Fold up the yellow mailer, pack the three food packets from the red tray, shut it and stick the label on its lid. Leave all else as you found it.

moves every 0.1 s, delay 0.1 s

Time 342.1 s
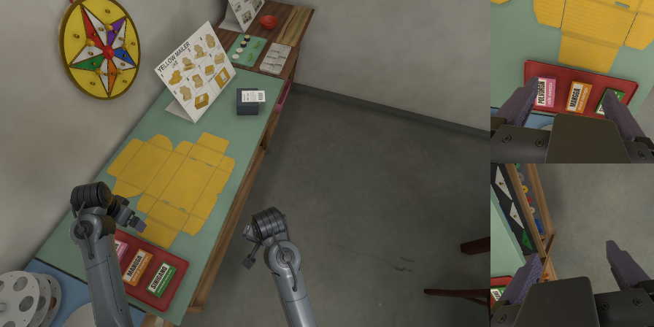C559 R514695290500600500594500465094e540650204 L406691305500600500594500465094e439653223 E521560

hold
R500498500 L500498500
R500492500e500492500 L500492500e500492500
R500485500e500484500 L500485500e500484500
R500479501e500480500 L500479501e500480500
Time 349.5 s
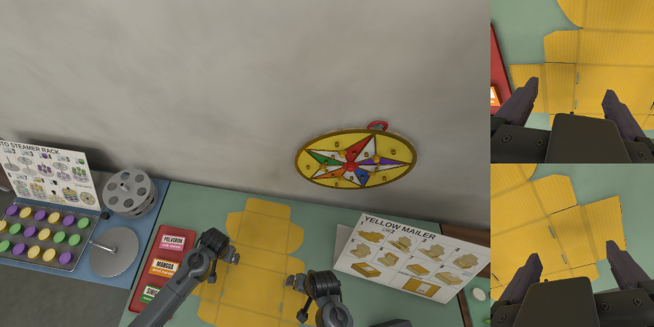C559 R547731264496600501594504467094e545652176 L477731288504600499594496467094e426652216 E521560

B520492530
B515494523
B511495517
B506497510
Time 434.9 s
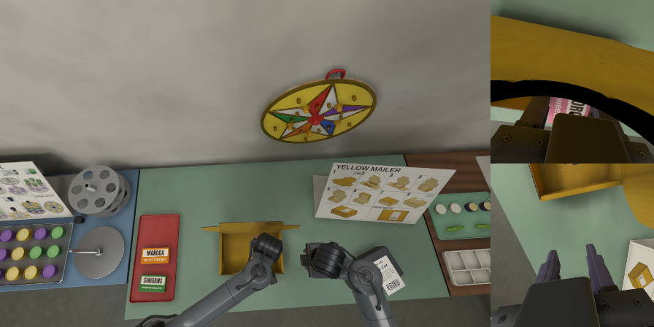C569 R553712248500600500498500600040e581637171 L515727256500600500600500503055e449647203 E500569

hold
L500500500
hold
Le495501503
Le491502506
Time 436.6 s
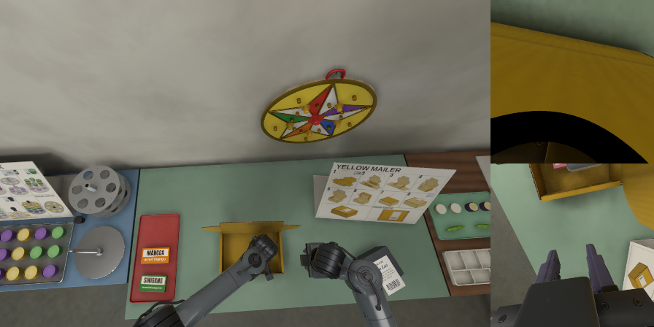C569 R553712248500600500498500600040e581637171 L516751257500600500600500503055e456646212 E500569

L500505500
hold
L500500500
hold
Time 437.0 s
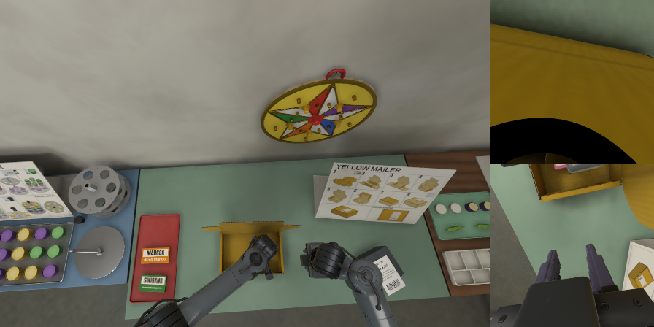C569 R553712248500600500498500600040e581637171 L516753257500600500600500503055e457645212 E500569

hold
hold
hold
L500499500
L500485500
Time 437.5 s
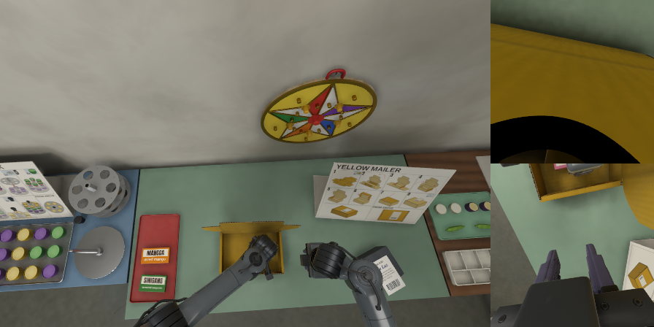C569 R553712248500600500498500600040e581637171 L516753257500600500600500503067e457645212 E500569

L500468500
L498457500
L495453499500499500503
L482461498500494500500
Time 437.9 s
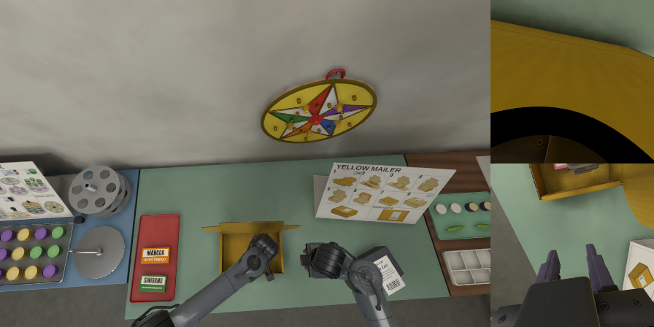C569 R553712248500600500498500600040e581637171 L515738257501600500600499503067e447647206 E500569

L465475495500489501505
L453488493500486501500
L450496493500485500500
L449500493500485500500
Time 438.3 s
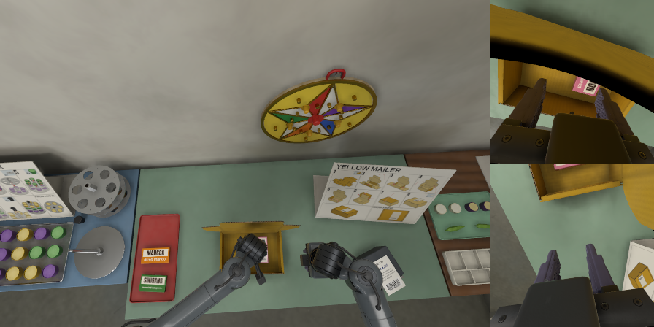C569 R553712248500600500498500600040e580637171 L499728255500600500598500520072e434646195 E500569

L448500493500485501504
L448500494500484501500
L449501494500484500500
L450501494500484500500
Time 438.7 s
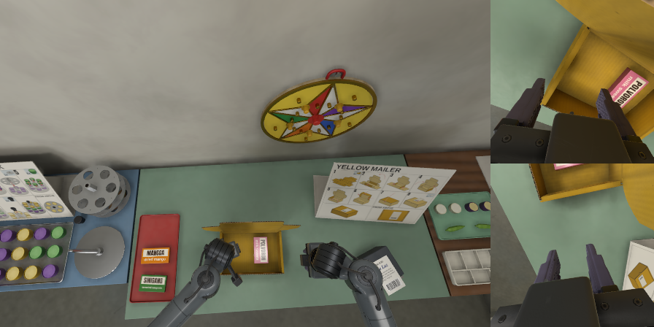C569 R553712248500600500498500600040e581637171 L477728252500600500590500543076e428642180 E500569

L451500494500485500500e502489470
L466500496500490501500e496493483
L487500498500496501503e487498499
Le481500507
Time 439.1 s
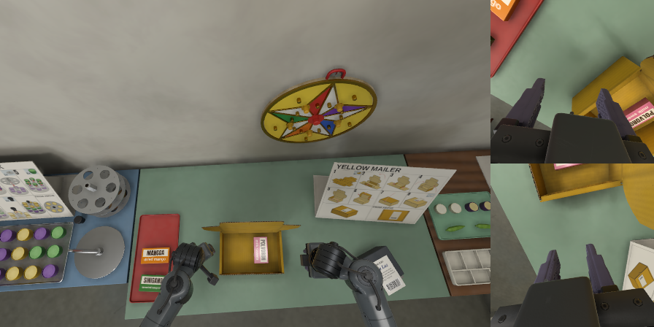C569 R553712248500600500498500600040e580637171 L460728249500600500581500558076e426639172 E500569

Le481500509
Le484500509
L487500499500493500500e494498498
L466500500500483499500e510495483
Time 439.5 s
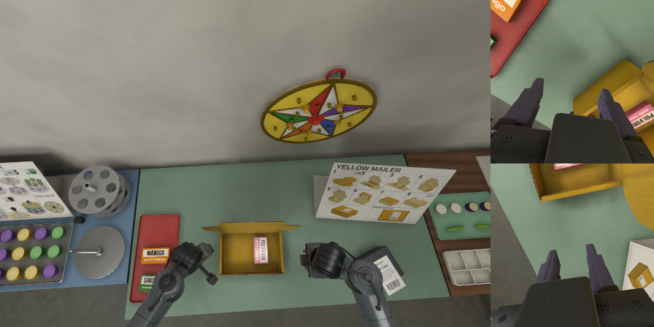C569 R553712248500600500498500600040e580637171 L460728249500600500581500558079e420639175 E500569

L452500499500476499500e525494477
L448500500500472500500
L449500502500470500500
L449500503500470500500
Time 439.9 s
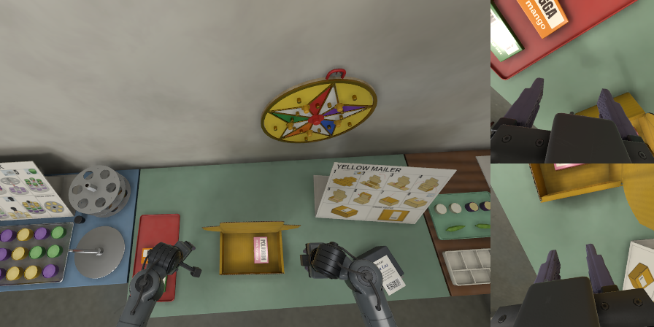C569 R553712248500600500498500600040e581637171 L438728249500600500552500585079e434637167 E500569

L449501502500470501500
L448501502500470501500
L456511502500474500500
L470526502500481500500
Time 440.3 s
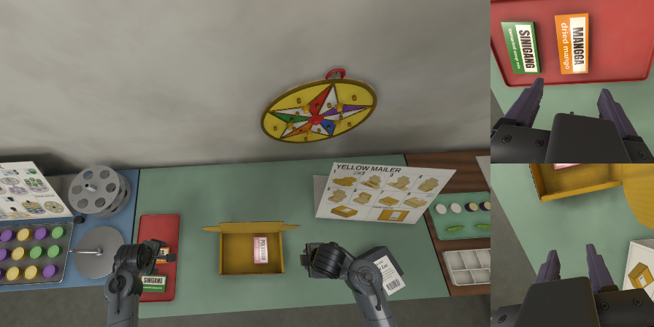C569 R553712248500600500498500600040e581637171 L416729250501600500510500600079e448640174 E500569

L482525502500489501500e489507514
L492512501
hold
hold
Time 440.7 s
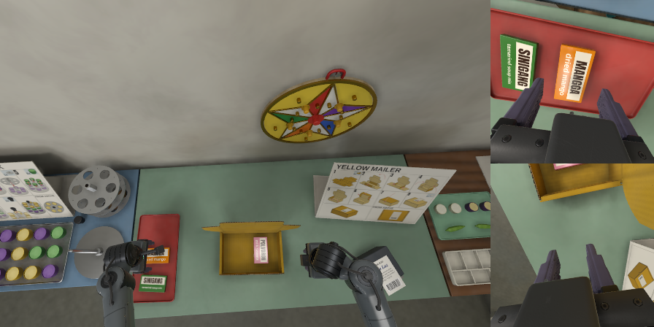C569 R553712248500600500498500600040e580637171 L409737250500600500496500600079e445642178 E500569

hold
hold
hold
L500499501
hold
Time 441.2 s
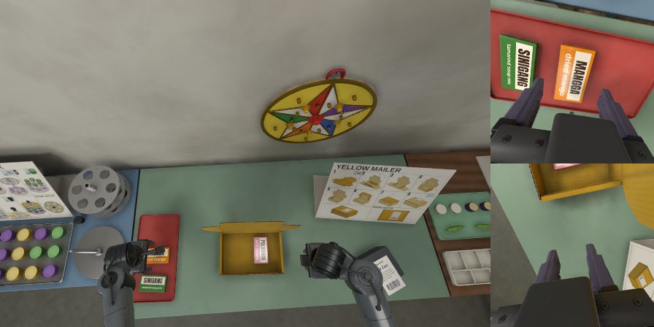C569 R553712248500600500498500600040e580637171 L409737250500600500496500600079e445642178 E500569

hold
hold
L502515501
L503529502
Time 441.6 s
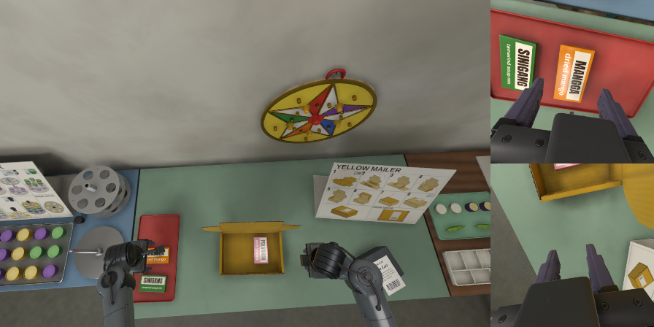C569 R553712248500600500498500600040e580637171 L410739251500600500496500600079e444642179 E500569

L502528501
L501521501
L500518500
L500516500500500500493
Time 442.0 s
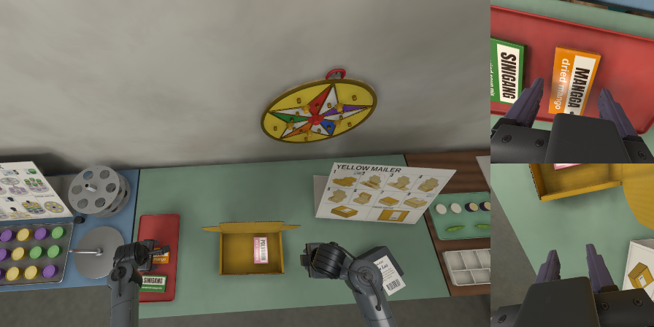C569 R553712248500600500498500600040e580637171 L410750251500600500496500600079e441644183 E500569

L500509500
hold
L500500500
L501500500500500500493
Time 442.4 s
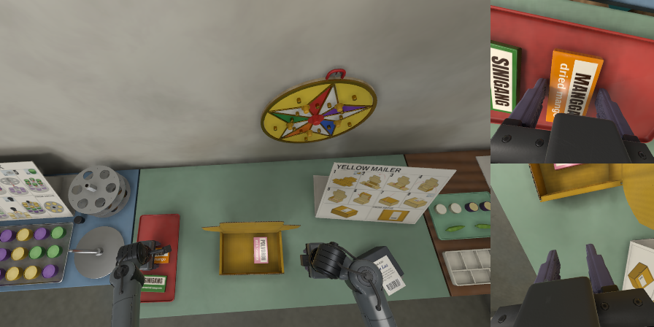C569 R553712248500600500498500600040e580637171 L410752251500600500496500600072e440644184 E500569

hold
L500500500500500500493
hold
L500500500500500500493
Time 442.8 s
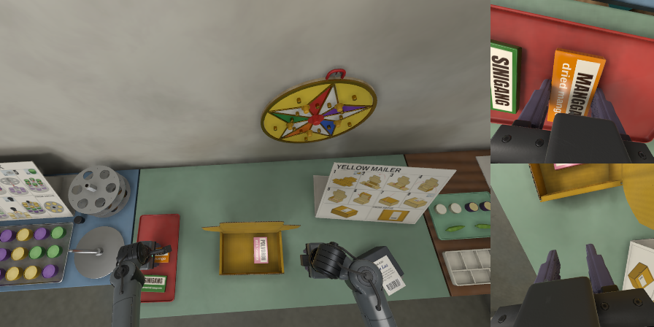C569 R553712248500600500498500600040e580637171 L410752251500600500496500600058e440644184 E500569

hold
L500498500500500500493
L500487500
L500473500
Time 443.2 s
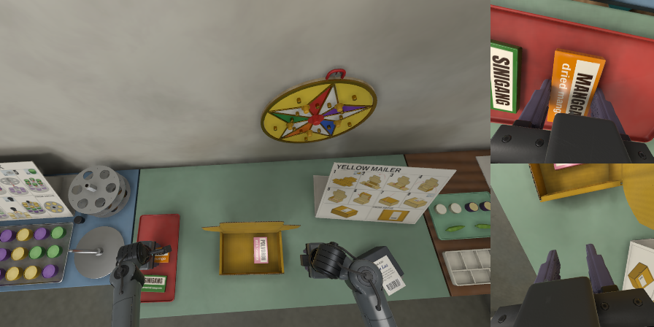C569 R553712248500600500498500600040e580637171 L410750251500600500496500600057e441644183 E500569

L500461500
L502456500500501500500
L514459499500509500500
L528467498499517500500
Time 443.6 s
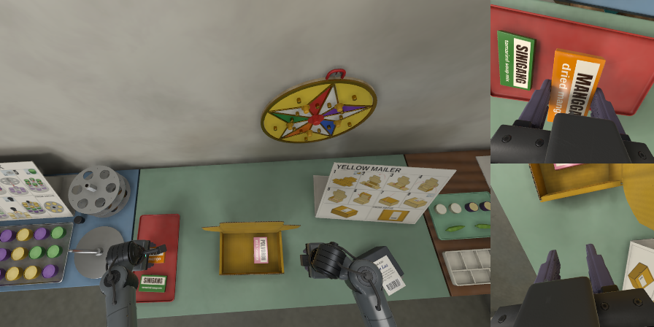C569 R553712248500600500498500600040e580637171 L412734251500600501498499600057e446642178 E500569

L540482498499524500500e483491477
L546494498500528500500e470492481
L549499497500530499500e465494488
L551500498500531499500e464497497
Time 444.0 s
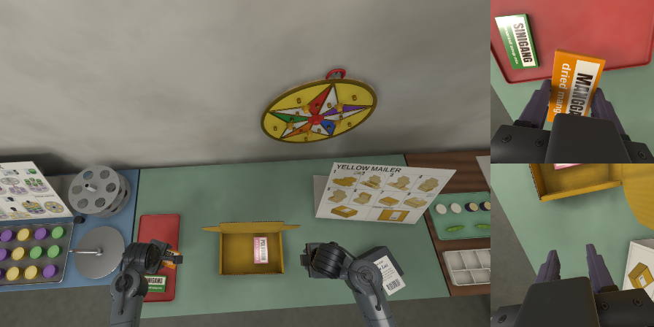C569 R553712248500600500498500600040e580637171 L432727250500600500541500591057e435637167 E500569

L551500498500530499500
L551500498500529499500
L551500501500528500500
L551500503500527500500
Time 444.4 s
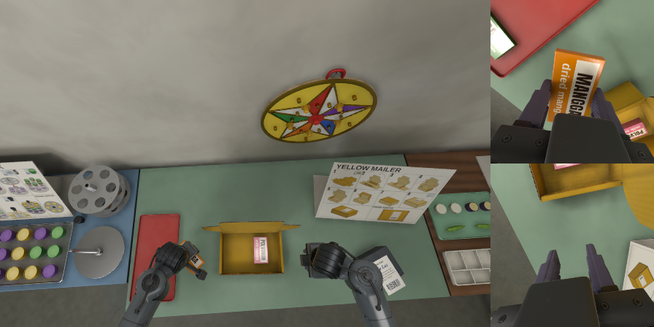C569 R553711248500600500498500600040e580637171 L455727250500600500576500565057e420638173 E500569

L550500506500526499500
L550500508500524499500
L551500510500523500500
L551500510500523500500
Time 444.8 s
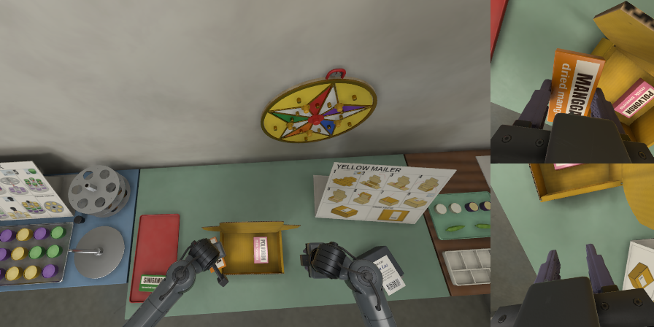C569 R553711248501600500498500600040e580637171 L477727253500600500595500532057e419643189 E500569

L550500510499523499500
L546499508499521499500
L529499505500513500500
L509499502
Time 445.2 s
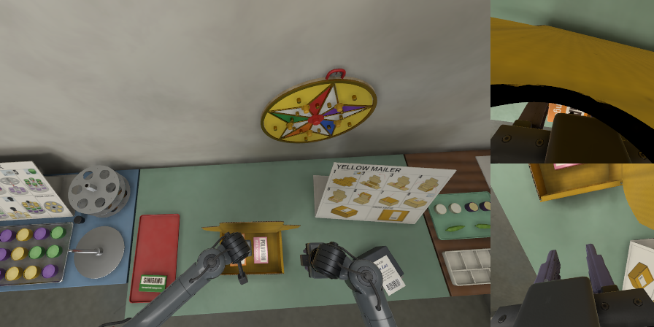C569 R553711248501600500498500600040e580637171 L496727256500600500600500503057e428647202 E500569

L499500500
hold
hold
hold
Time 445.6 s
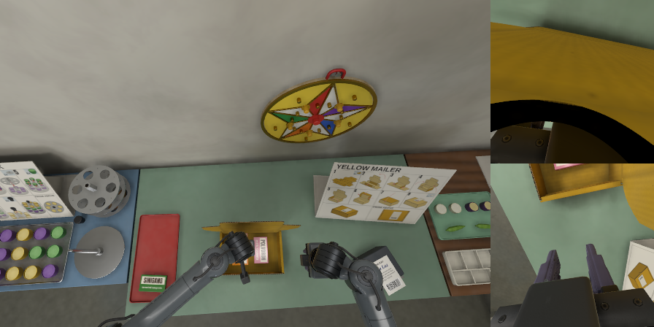C569 R553711248500600500498500600040e580637171 L496727256500600500600500503057e428647202 E500569

L500518500
L500537499
L501543499e508501516
L500540500e509501516
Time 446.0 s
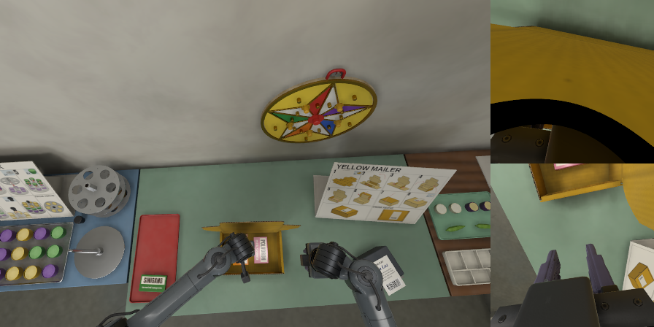C569 R553711248501600500498500600040e580637171 L496740256500600500600500503057e431647206 E500569

L499528500e508500511
L500515499
L500509500
L500509500
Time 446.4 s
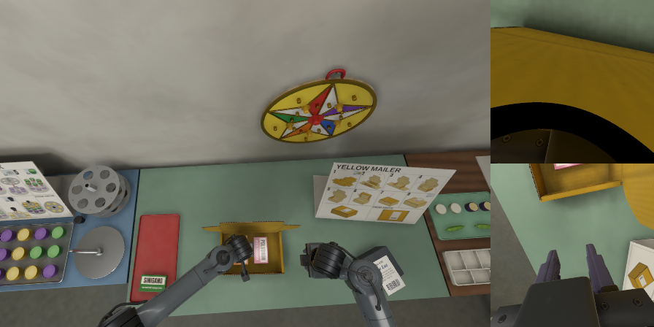C569 R553712248500600500498500600040e581637171 L496749256500600500600500503057e434647210 E500569

L500508500
L500507500500500500512
L500504501
hold
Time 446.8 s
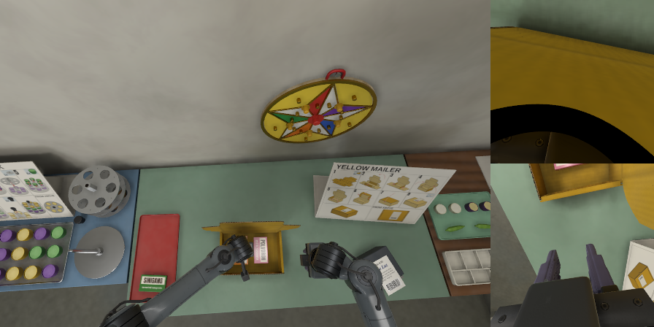C569 R553712248500600500498500600040e581637171 L496753256500600500600500503057e435647211 E500569

L500500500
hold
hold
L499497500
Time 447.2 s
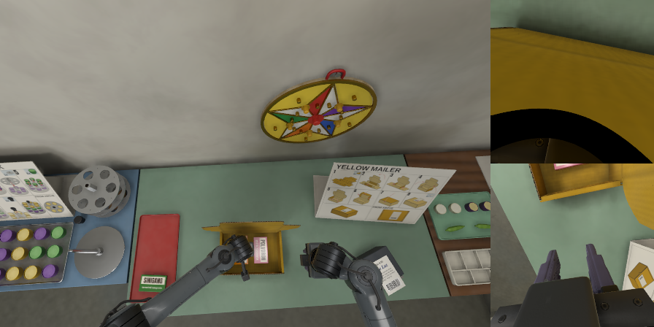C569 R553712248500600500498500600040e581637171 L496753256500600500600500503069e435647211 E500569

L500481500
L500463500
L497452499500498500500
L491451496500496500500
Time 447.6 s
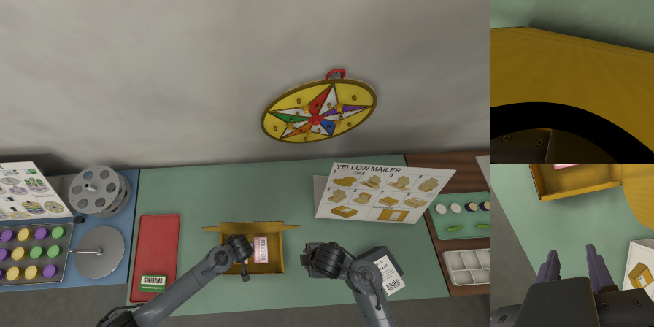C569 R553712248500600500498500600040e581637171 L495738256500600500600500504069e430647205 E500569

L475465491500488500500
L459481485500479500503
L450493482499475500500
L448498481500474500504
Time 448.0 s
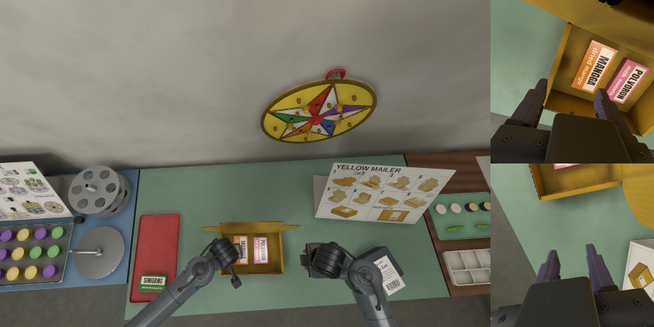C569 R553712248500600500498500600040e580637171 L480728250501600500595499530069e420643189 E500569

L449500481500474501500
L448501481500474501506e490483460
L449501483500474500500e499482459
L449500483500474500500
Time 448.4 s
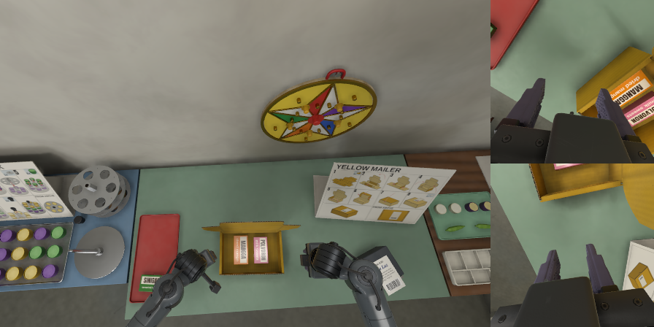C569 R553712248500600500498500600040e580637171 L460728243500600500579500561075e416638175 E500569

L449500482500474500500
L449500482500474501500
L448500482500474501500
L448500483500474501504e536493484
